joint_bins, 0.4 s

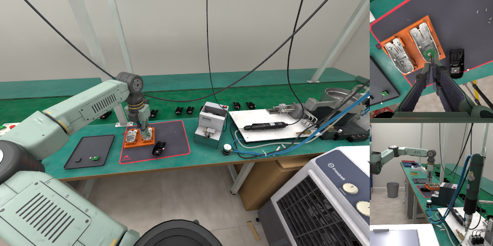R joints -66 104 86 100 75 91 -12, 717 131 49, 0 0 -100, -38 -92 0, 4. Torso joints 560. Base. Camera 240 -10 507, 75 -9 -66, -12 -99 0

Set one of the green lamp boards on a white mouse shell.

129 125 132 128 130 126 127 1 128 128 128 128
